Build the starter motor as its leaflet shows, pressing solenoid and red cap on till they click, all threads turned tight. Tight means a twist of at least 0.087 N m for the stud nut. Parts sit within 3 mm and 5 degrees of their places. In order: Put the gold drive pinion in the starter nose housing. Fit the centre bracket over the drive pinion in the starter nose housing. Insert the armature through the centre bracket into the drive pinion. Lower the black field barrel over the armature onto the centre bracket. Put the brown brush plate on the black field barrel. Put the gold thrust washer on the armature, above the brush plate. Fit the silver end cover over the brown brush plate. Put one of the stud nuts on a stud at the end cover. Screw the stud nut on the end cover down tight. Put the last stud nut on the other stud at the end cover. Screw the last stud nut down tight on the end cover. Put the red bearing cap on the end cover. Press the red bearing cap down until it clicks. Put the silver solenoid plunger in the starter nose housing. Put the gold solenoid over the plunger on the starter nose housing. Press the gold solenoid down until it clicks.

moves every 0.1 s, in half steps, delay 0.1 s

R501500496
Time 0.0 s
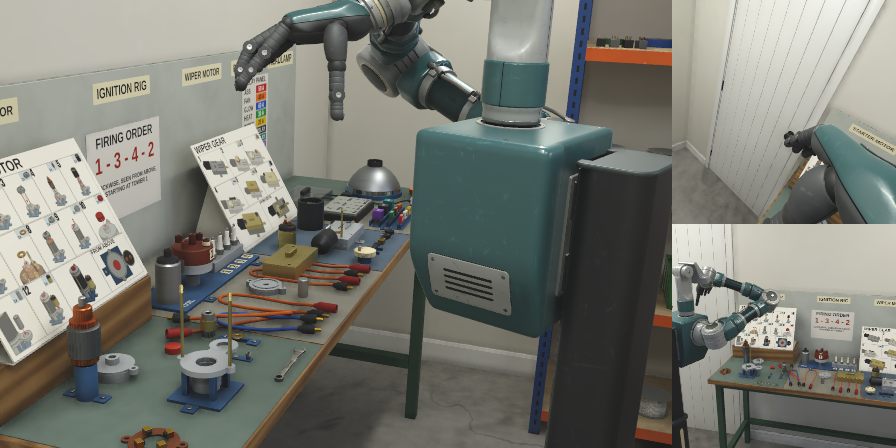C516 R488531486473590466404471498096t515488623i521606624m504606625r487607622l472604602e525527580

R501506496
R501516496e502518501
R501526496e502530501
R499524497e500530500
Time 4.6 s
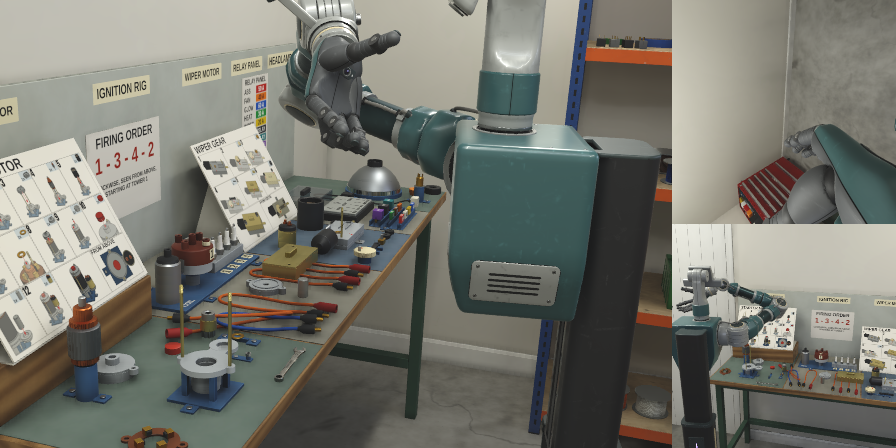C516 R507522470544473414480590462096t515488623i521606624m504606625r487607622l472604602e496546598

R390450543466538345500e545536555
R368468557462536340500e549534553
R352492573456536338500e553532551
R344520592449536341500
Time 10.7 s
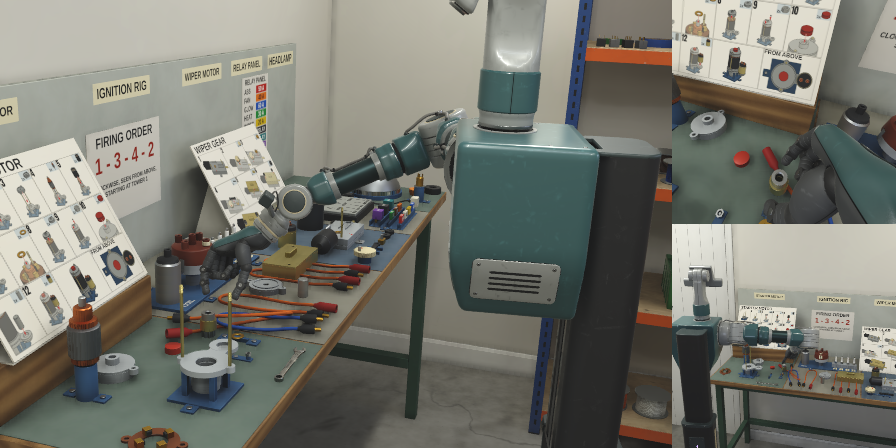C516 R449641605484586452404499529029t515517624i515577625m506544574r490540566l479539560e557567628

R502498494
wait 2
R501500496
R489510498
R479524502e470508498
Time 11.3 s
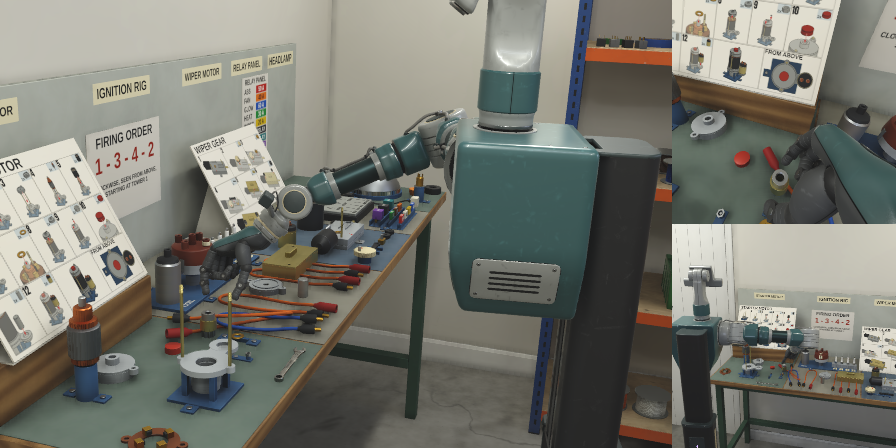C516 R449641604484586452404499529029t515517624i515577625m506544574r490540566l479539560e556567627

R472536502e459514496
R472538502e463522494
R486538500
R497528498
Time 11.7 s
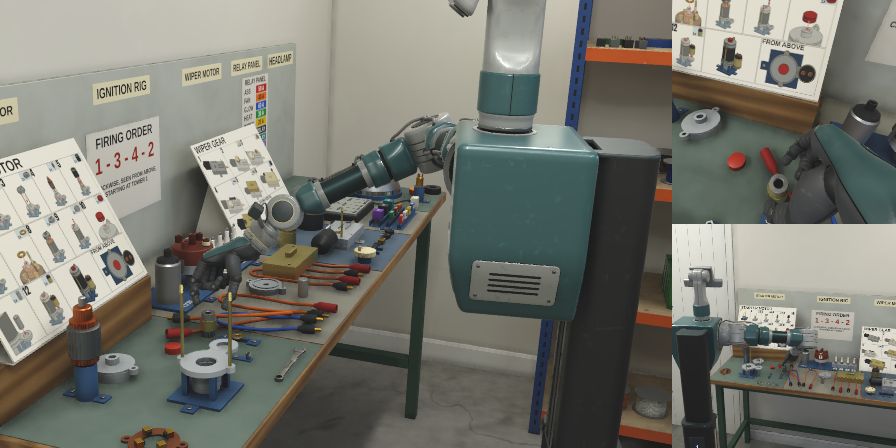C516 R443649605485586452404499529029t515517624i515577625m506544574r490540566l479539560e548571626

R502514497
hold
hold
hold
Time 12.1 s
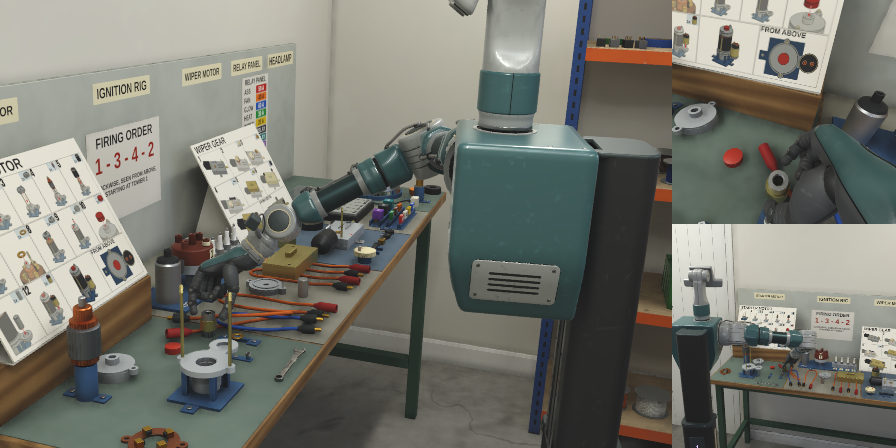C516 R443652605485586452404499529029t515517624i515577625m506544574r490540566l479539560e548572626

Rt500505500i500495500
hold
Rt500505500i500495500
Rt500504500i500496500
R502498497t500504500i500496500
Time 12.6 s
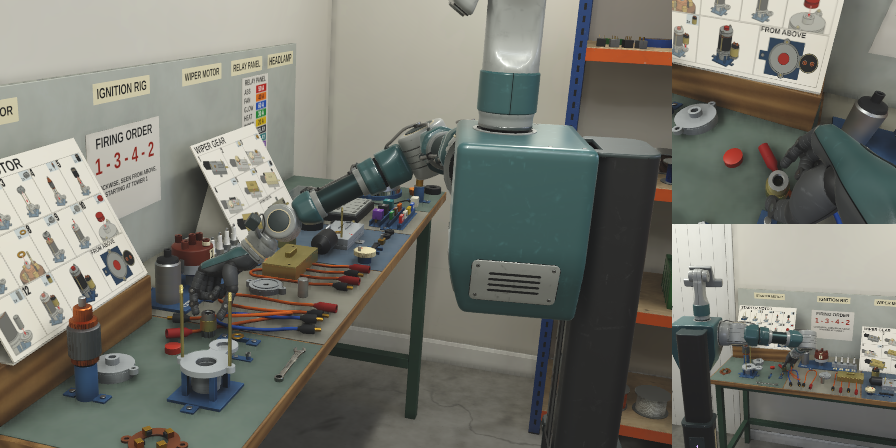C516 R443652605485586452404499529021t515522624i515572625m506544574r490540566l479539560e548572626

Rt500504500i500496500
Rt500504500i500496500
Rt500504500i500496500
Rt500504500i500495500
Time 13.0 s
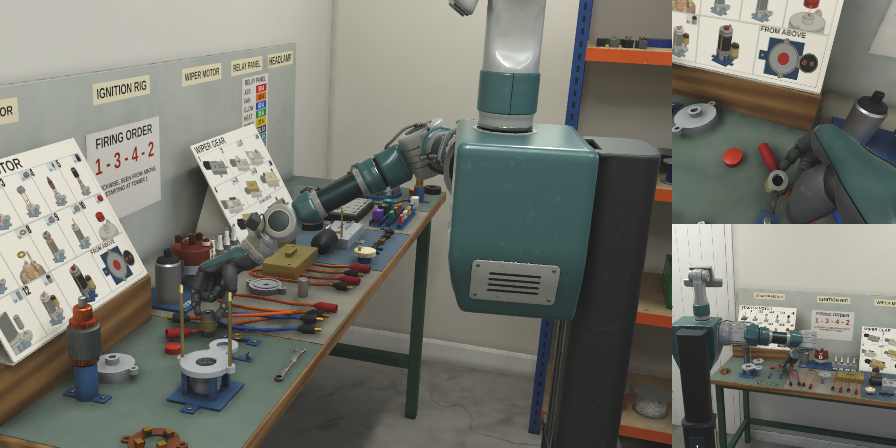C516 R443652605485586452404499529014t515527625i515567625m506544574r490540566l479539560e548572626

Rt500499500i500495500
Ri500498500
Rt500507498i500495498m500500499r500500499l500500499
Rt501515496i502489496m500500497r500500497l500500498
Rt501519495i502484495l500500497
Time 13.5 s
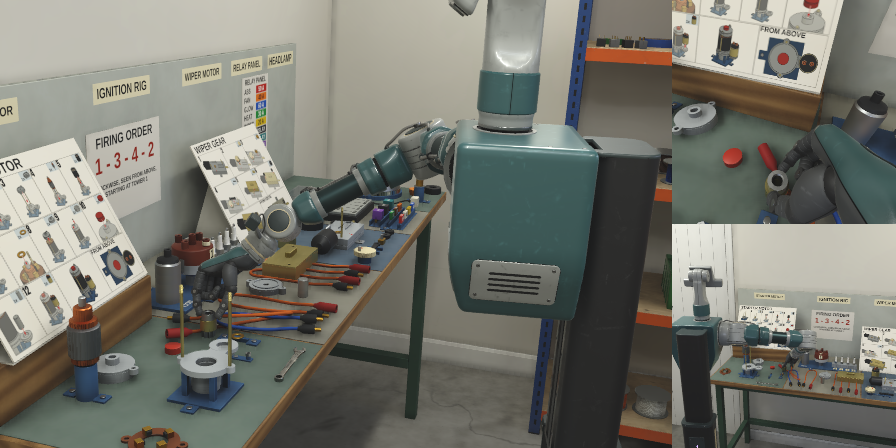C516 R443652606485586452404499529012t515527624i515564625m506544574r490540566l479539559e548572626

Rm500500497r500500497
Rm500500497r500500497l501500497
Rm500500497r500500497
Rm500500497r500500497l501501498
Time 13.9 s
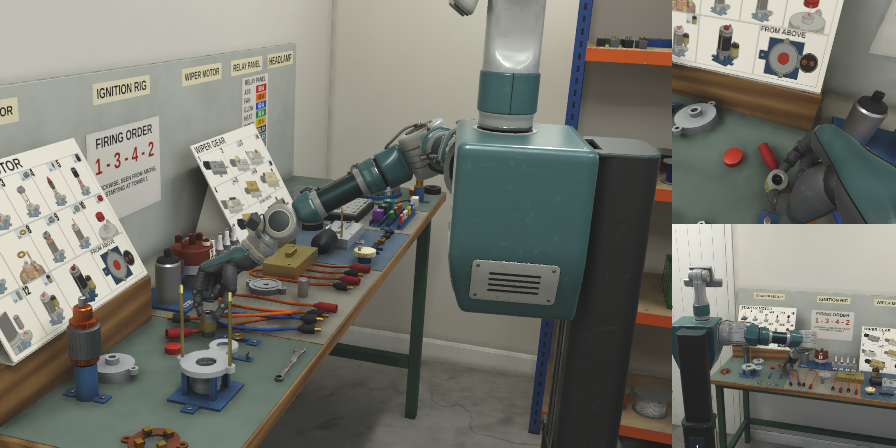C516 R443652605485586452404499529010t515529624i515564625m506544570r491540562l479539556e548572626

Rt502516495m500500497r500500497l500500498
R502486494
R503466492m500500497r499501497l500500498
R510450471
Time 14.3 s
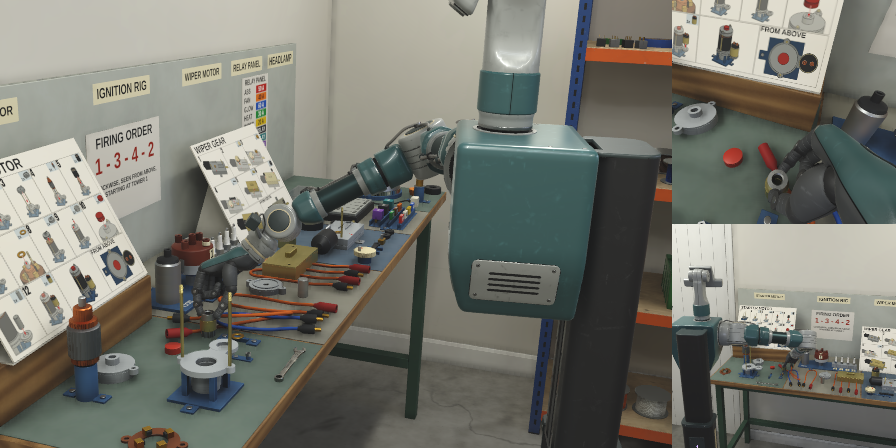C516 R443651605485586452404499529010t515529624i515564625m506544566r491540559l479539553e549571626

R526448438i503484495m500500497l500501499
R538454410
R540456399
R539458398m500501499r500502499l500501499
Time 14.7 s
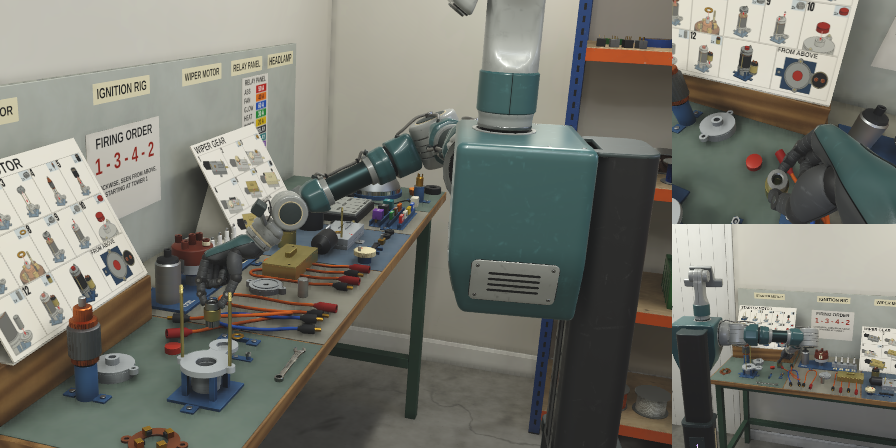C516 R449641592484586452404499529010t515529624i516564625m506544563r490541557l479540552e555566628

R539460398
R532466401
R518476403
R500488412
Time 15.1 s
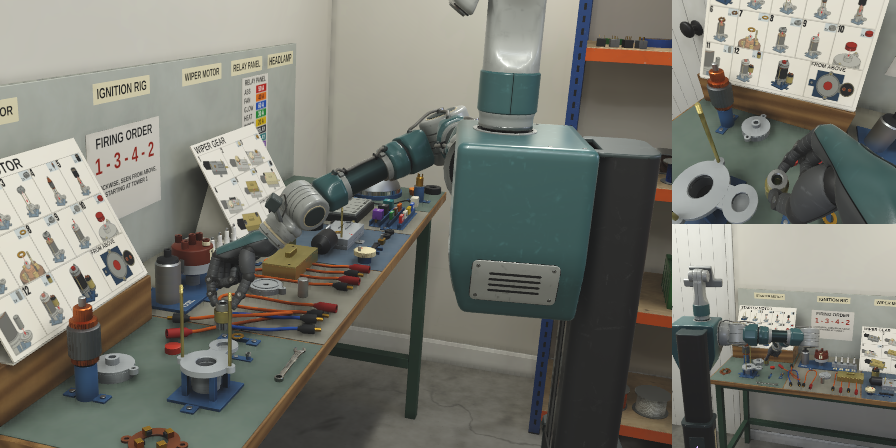C516 R456633572484586452404499529010t515529624i516564625m506545562r490543556l478541551e555566628

R488498422
R483504430
R482504434
R485506444e452518489
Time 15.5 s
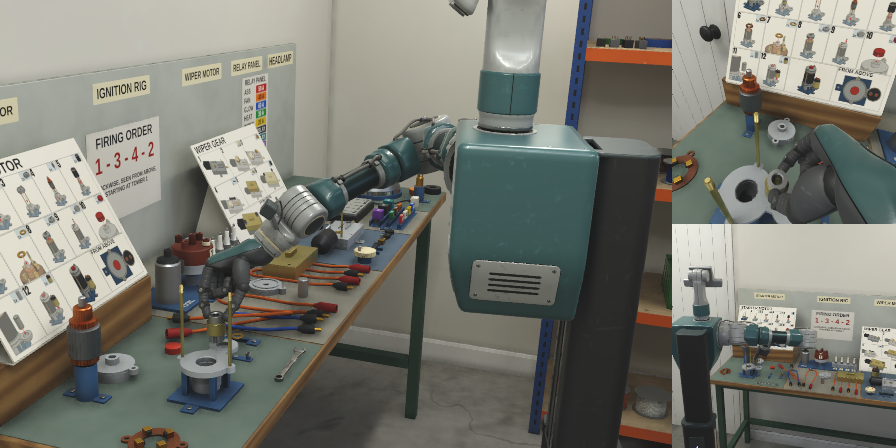C516 R453633556484586452404499529010t515529624i516564625m506545562r490543556l478541551e545572626

R489508456
R494506474
R499504487
hold
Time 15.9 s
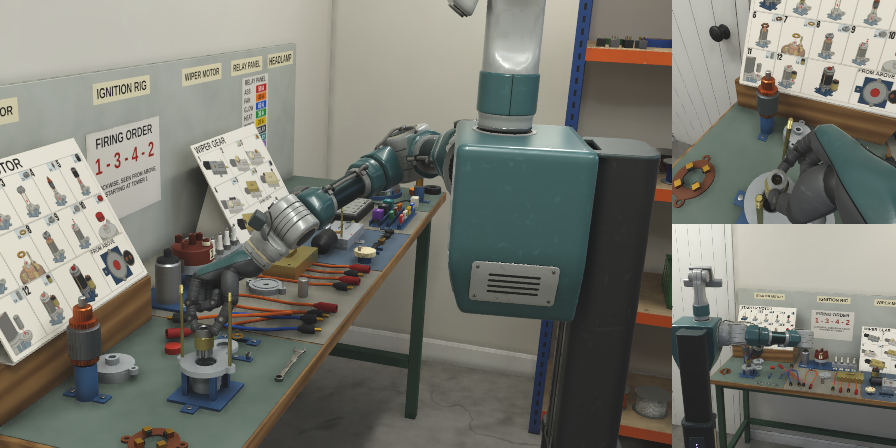C516 R451635548484586451404499529010t515529624i516564625m506545562r490543556l478541551e539574624

hold
hold
hold
hold
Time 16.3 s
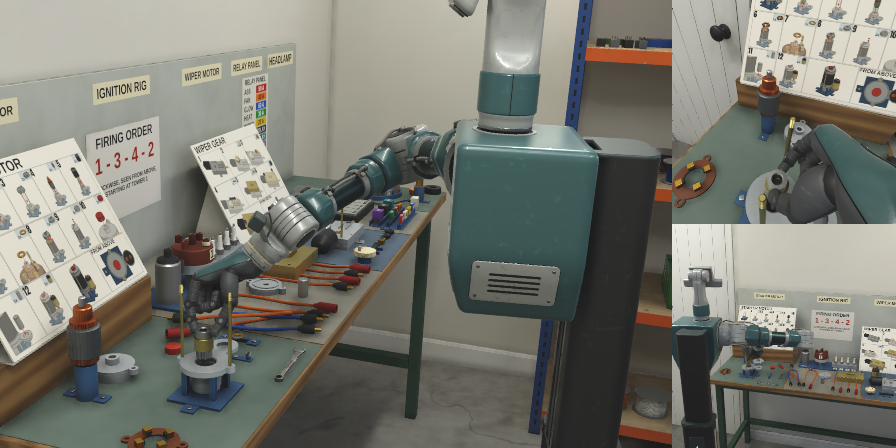C516 R451635548484586451404499529010t515529624i516564625m506545562r490543556l478541551e539575624

R503498499
hold
hold
hold
